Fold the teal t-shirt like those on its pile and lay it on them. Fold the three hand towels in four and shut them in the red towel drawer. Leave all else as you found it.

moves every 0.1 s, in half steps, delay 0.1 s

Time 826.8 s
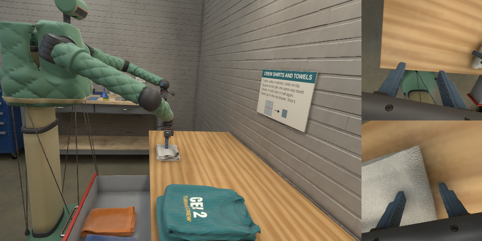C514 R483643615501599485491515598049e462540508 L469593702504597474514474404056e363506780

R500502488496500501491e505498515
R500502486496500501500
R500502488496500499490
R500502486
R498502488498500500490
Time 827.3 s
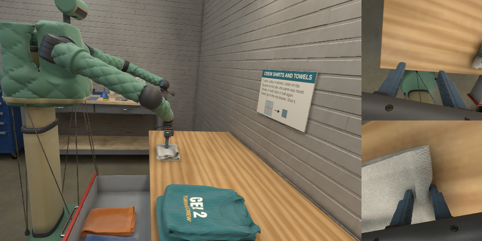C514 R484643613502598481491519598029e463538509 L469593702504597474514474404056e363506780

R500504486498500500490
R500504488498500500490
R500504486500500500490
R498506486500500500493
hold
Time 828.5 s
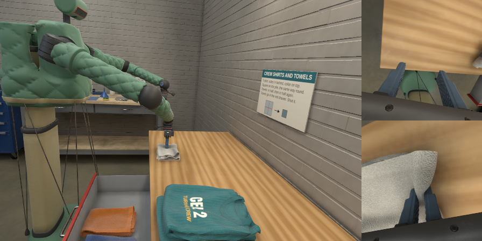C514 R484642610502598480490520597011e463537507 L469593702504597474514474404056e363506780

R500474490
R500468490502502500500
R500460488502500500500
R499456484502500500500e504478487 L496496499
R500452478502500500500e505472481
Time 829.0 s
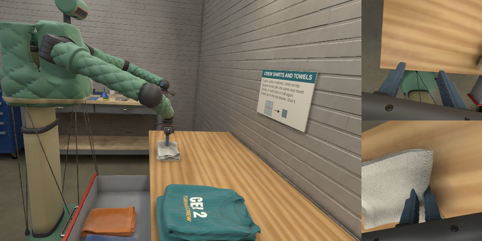C514 R485635608502598481490519598010e463534503 L470593702504597474514474404056e363506780

R500452478502500502500
R501468484
hold
hold
hold
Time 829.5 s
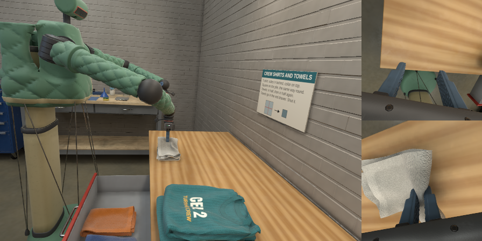C514 R485628605501598483490517598010e464529497 L469593702504597474514474404056e362506780

hold
R500476486502500500500
R502456473504500499500
R503444465
R502448463504502499500
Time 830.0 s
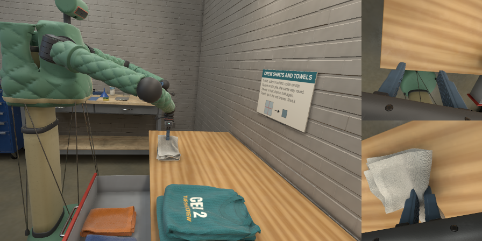C514 R486622602501599484490516598010e463527493 L469593702504597474514474404056e362506780

R503450465e497472470
R503450465502500502500
R505450467504498501500
R503452465504496501500
R504452463504496499500
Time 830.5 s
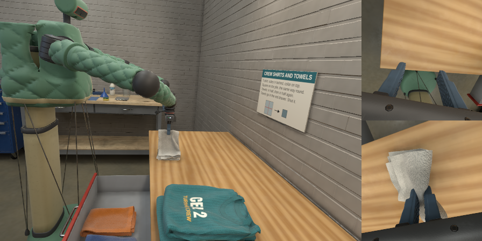C514 R487610593501599487490513599010e461519482 L469593702504597474514474404056e362506780

R504452463504496501500
R504454461506496501500
R502456461506494501500e486478464
R502456461504492501500e489472467
R502454459504488501500
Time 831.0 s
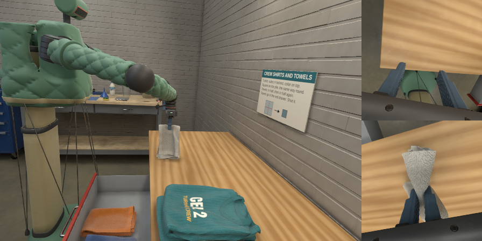C514 R488598583501600492485508599010e457513470 L469593702504597474514474404056e362506780

R498456460504486501500
R498458460504488501500
R495464456504488501500
R493472455504486501500
R488480451504480501500
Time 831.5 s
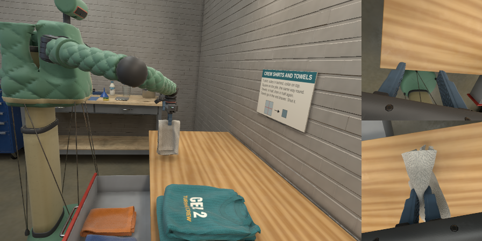C514 R488588573501600496474505597010e451506458 L469593702504597474514474404056e362506780

R486486448504476501500
R481488444502474502500
R475488443502474502500e469486460
R470490440502472502500
R466492437502472502500
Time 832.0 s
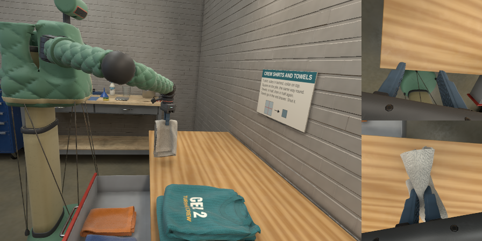C514 R483585560500600499454501589010e442503445 L469593702504597474514474404056e362506780

R461496435502474502500
R462496437502476500500
R475498459500484500500
R489498483
hold
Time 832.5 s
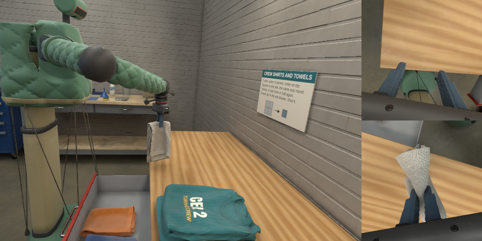C514 R476585546500600500438500579010e429501432 L469593702504597474514474404056e362506780

hold
hold
hold
R498496498502498500500
hold
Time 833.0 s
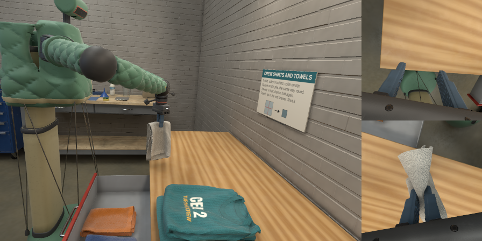C514 R476585546500600500438500579010e429501432 L469593702503597474514474404056e362506780

hold
R498498498
hold
hold
hold
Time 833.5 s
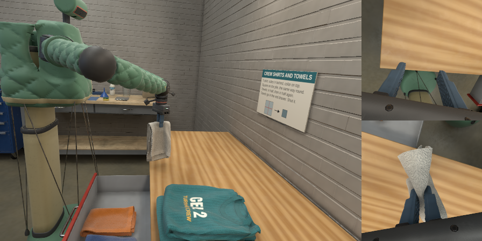C514 R476585546500600500438500578010e429501432 L469593702504597474514474404056e362506780

hold
hold
hold
hold
hold
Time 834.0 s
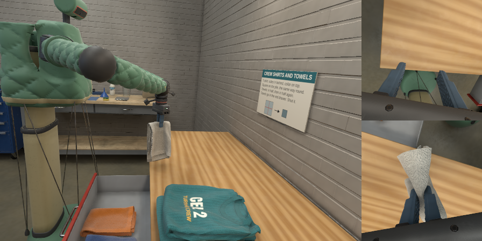C514 R476585546500600500438500578010e429501432 L469593702504597474514474404056e362506780

hold
hold
hold
hold
hold
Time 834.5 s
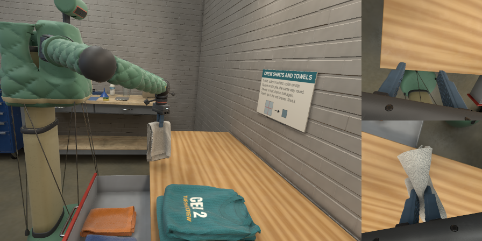C514 R476585546500600500438500578010e429501432 L469593702504597474514474404056e362506780

hold
hold
hold
hold
hold
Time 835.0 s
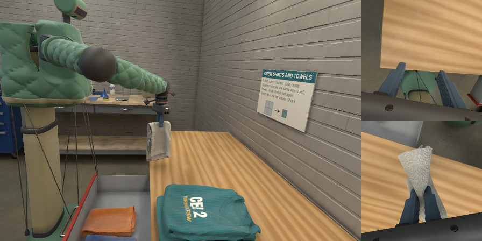C514 R476585546500600500438500578010e429501432 L469593702504597474514474404056e362506780

hold
hold
R476498474500486500500
R454498451500470500500
R443496438500464500500e449490458
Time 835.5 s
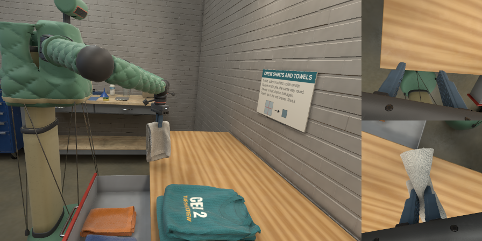C514 R473585543500600500433500574010e427501430 L470593702503597474514474404056e362506780

R446496442500464500500e451486461
R451498445500464500500
R455498448500462500500
R464500453500464500500
R469500456500464500500
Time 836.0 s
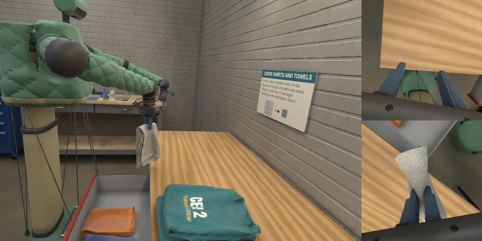C514 R460585529500600501412500548010e411498418 L469593702504597474514474404056e362506780

R473500458498466500500
R475502459498470500500
R478506461500472500500
R480512461500470500500
R484516464500470500500
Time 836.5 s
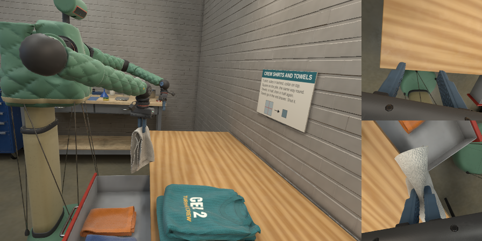C514 R454586518500600500402500522010e399497411 L469593702504597474514474404056e363506780

R487518468500472500500
R490522473500472500500
R493526479500472500500
R497532484500478500500
R500538488500484500500
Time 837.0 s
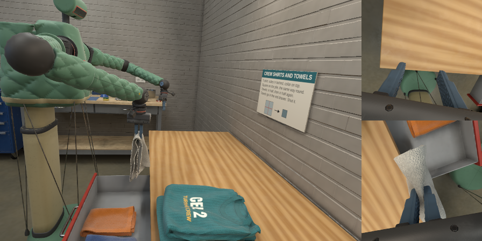C514 R452593511499600500400499497010e392498408 L469593702504597474514474404056e363506780

R503546491500488498500
R503554491500490498500e524510510
R503558493500490500500e530510513
R504556497500490500500
R504552499
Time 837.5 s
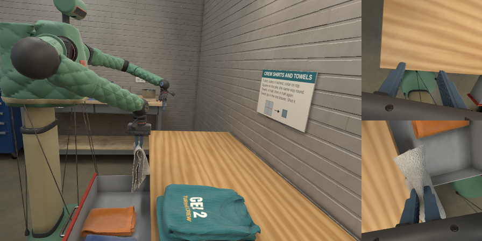C514 R453607509499600500401499487010e394500409 L469593702504597474514474404056e363507780

R504548499
R504546501
R505544503
R506544501
R506540501
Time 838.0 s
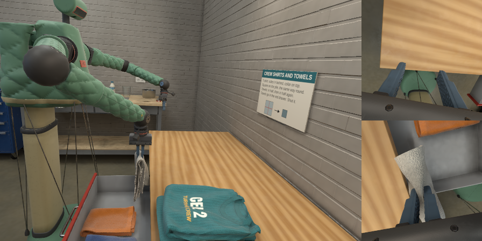C514 R455620509499600500401499486010e400505412 L469593702504597474514474404056e363507780

R504524501
hold
hold
hold
hold
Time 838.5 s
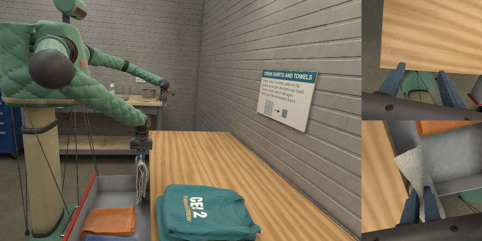C514 R456625509500600500401500486010e402507413 L469593702504597474514474404056e363507780

hold
R498496502
hold
hold
hold
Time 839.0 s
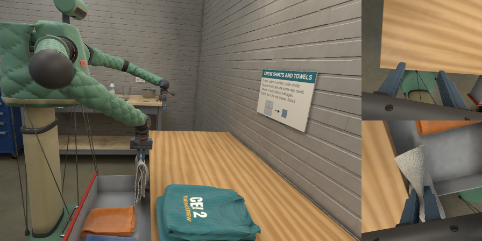C514 R456625510500600500401500486010e402507414 L469593702504597474514474404056e363507780

hold
hold
hold
hold
hold
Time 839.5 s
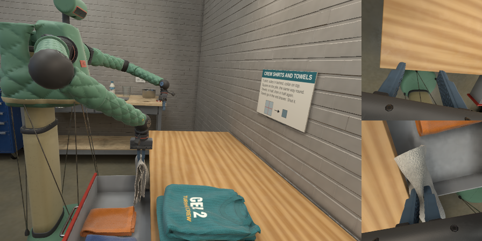C514 R456625509500600500401500486010e402507414 L469593702504597474514474404056e363507780

hold
hold
hold
hold
hold
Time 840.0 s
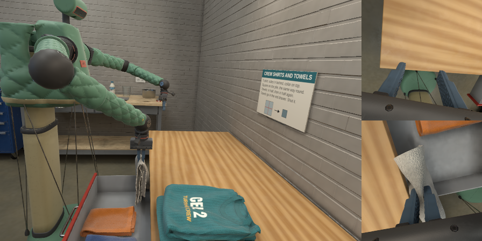C514 R456625509500600500401500486010e402507414 L469593702504597474514474404056e363507780

hold
hold
hold
hold
hold
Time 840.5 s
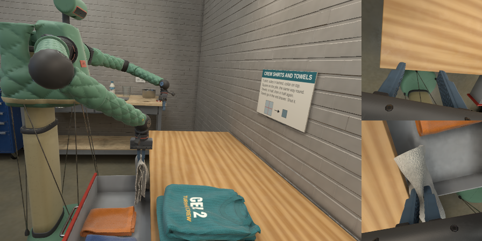C514 R456625509500600500401500486010e402507414 L469593702504597474514474404056e363507780

hold
R508504501
R517510503
R517512503
R511512502
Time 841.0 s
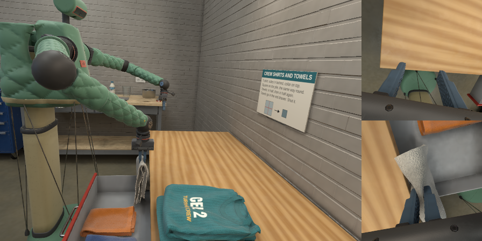C514 R458626510499600500401499486010e404508414 L469593702504597474514474404056e363507780

R498512500
R489512498
R481514497e511500506
R475514496e509502507
R471512497
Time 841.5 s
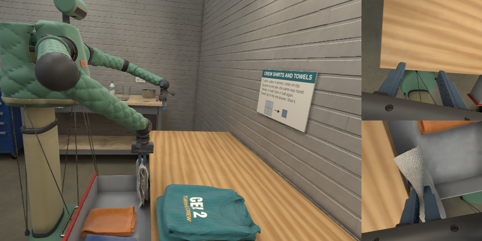C514 R457630510500600500401500486010e405509415 L469593702504597474514474404056e362507780

R463512494
R457510495
R452510493
R452512493
R450518492
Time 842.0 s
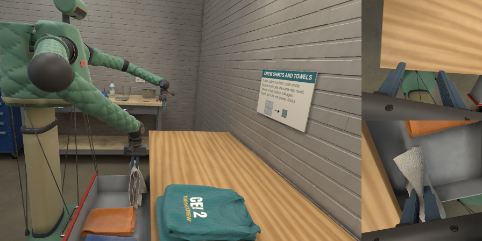C514 R447634508500600500401500486010e401509413 L469593702504597474514474404056e363506780

R452522493
R452522493
R453524495
R452528493
R452532493
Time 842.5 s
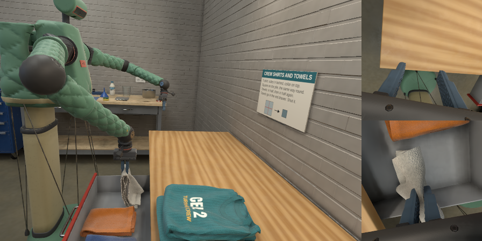C514 R435641507500600500401500486010e397511412 L469593702504597474514474404056e363506780

R456532493
R471520497
hold
hold
hold
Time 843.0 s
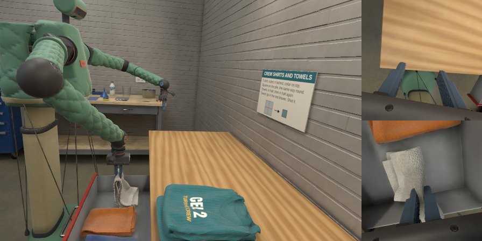C514 R428646505500600500401500486010e395514411 L469593702504597474514474404056e363507780

hold
hold
hold
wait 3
R475518496e511506506
R454538493
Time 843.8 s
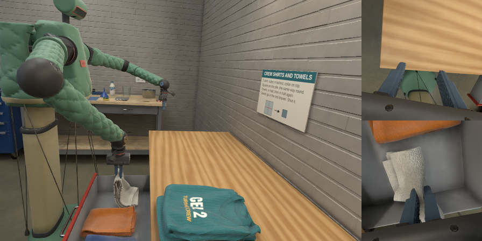C514 R428646505500600500401500486010e395514411 L469593702504597474514474404056e363507780

R446548492
R448546494
R452544493
R457546495
R463542494
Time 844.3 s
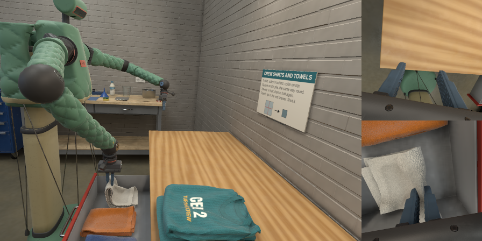C514 R416658504500600500401500486010e395519412 L469593702504597474514474404056e363507780

R467540495
R469538497
R473534498
R477532496
R481528497
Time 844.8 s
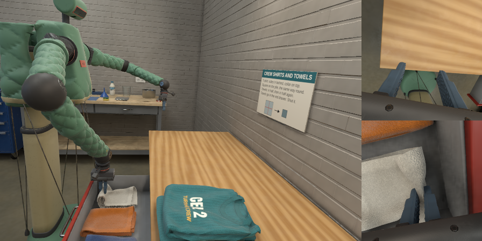C514 R408669503500600500401500486010e395525414 L469593702504597474514474404056e363507780

R490514500
hold
R498498498
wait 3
R498498500500500500515
R496498501500500500506
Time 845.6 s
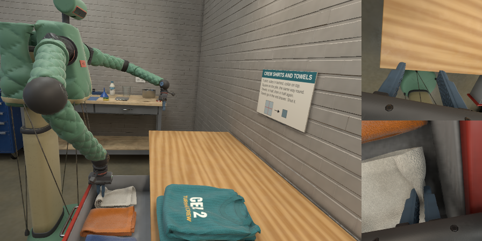C514 R406673502500600500401500486010e396527415 L469593702504597474514474404056e363507780

hold
hold
R500498500500500500497
Re513498506
R498498500500500500516
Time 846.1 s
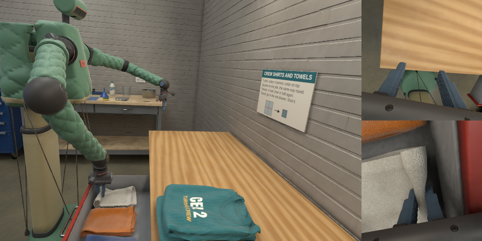C514 R405673502500600500401500486014e396528415 L469593702504597474514474404056e363507780

R496496499
R492494499
R489488498
R489482498
R489474498
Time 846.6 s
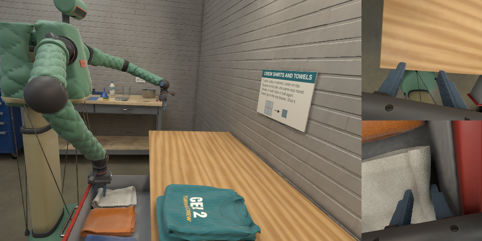C514 R404672502499600500401499486030e396527415 L469593702504597474514474404056e363507780

R494464501
R498450500
R500436502
R504426499
R506420497500500500504
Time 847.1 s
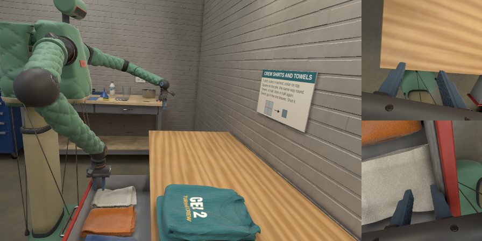C514 R404661502499600500401499486030e391520411 L469593702504597474514474404056e363506780

R505420493500502500500
R508418485
R508418474500502500500
R511414466500504500500
R510412460500504500500
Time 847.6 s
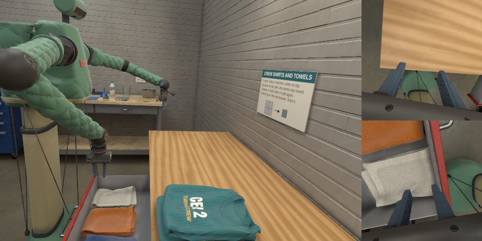C514 R406640499500600500401500487034e378507404 L469593702504597474514474404056e363507780

R509432466
R503464481
R501490496
hold
hold
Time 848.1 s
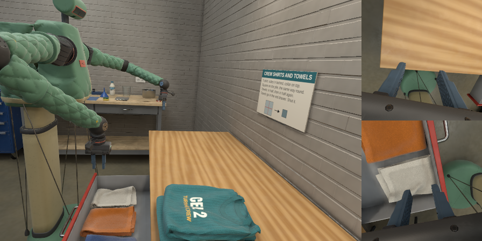C514 R408627492500600500401500489034e366498400 L469593702504597474514474404056e363507780

hold
R484498478500500490500
R473498456503500481500
R465500443504500477500
R462502441504500475500e419464489
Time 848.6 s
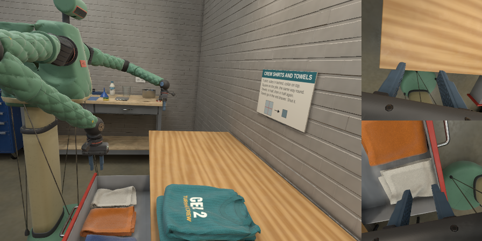C514 R406627488506600501401506489034e359494398 L470593702503597474514474404056e363507780

R462502441502500475500e420464493
R462504441502500475500e423468498
R458512438504498473500e438464502
R451524435503498471500e448470502
R449534435504498473500e446488503
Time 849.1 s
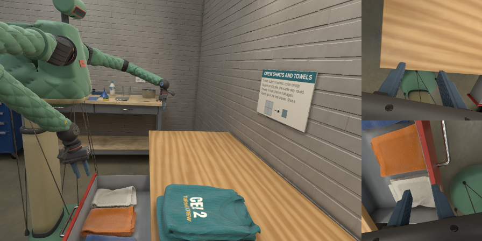C514 R396629472528596504405528488034e337483397 L469593702504597474514474404056e363507780

R452540439502500473500e444510503
R457542448502500475500e458522503
R463542457502498477500e488522500
R470542462502498477500e544522497
R477542469503498479500e590520494
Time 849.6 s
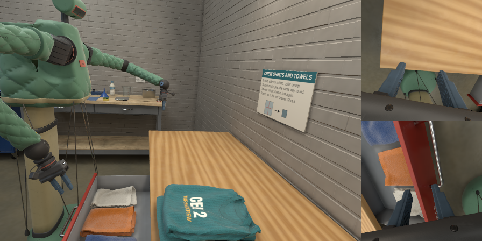C514 R385640457549587507414549489034e325484397 L469593702504597474514474404056e363507780

R480542475501498484500e609528499
R484546478502500486500e608542501
R485546482502500488500
R488544486502500488500
R491544491500500486500
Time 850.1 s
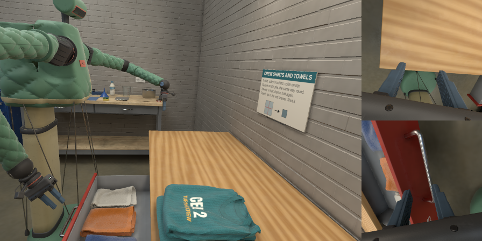C514 R380652450561579509422562489034e349493397 L470593702503597474514474404056e364507780

R495528497500500490500
R498510500
hold
hold
hold
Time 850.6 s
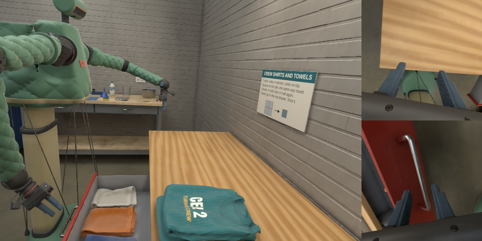C514 R379659449566574510426567490034e362502399 L469593702504597474514474404056e363507780

hold
R517518503e511516504
R535538506e528538510
R540546508e530544511
R538540508e526542512
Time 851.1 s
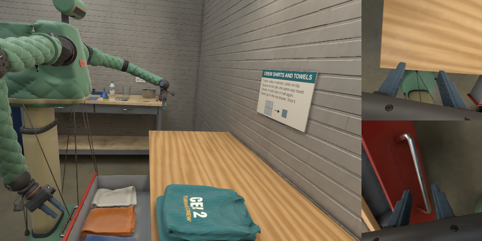C514 R382662449566574510426567490034e364505400 L469593702504597474514474404056e363507780

R529532503e513530508
R525528506e511526506
R517520503e507520505
R513514504e507512503
R506506501
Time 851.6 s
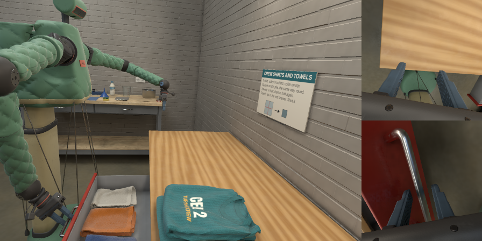C514 R390671451566574510426567490034e368514402 L469593702504597474514474404056e363507780

hold
hold
R498496502500500500486
hold
hold
hold
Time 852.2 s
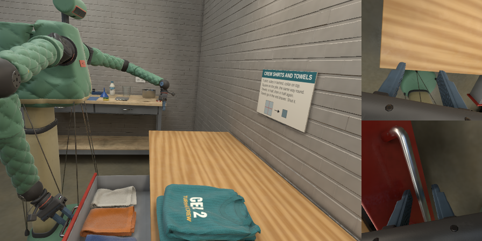C514 R391672451566574510426567490026e369515402 L469593702504597474514474404056e363507780

R500498500500500500488
hold
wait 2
R498500500500502500496
hold
hold
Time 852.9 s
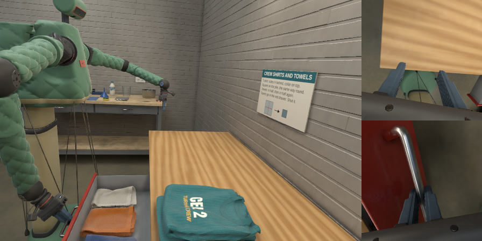C514 R391672451566574510426567489012e369514402 L469593702504597474514474404056e363507780

R506500501
R514500502
R527500504e496500499
R535500504
R539500506
R548500507
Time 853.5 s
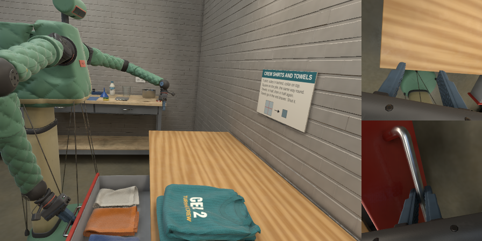C514 R395672452566575510426567489012e368514402 L469593702504597474514474404056e363507780

R554500508
R558500509
R562500508
R568500509
R570500509
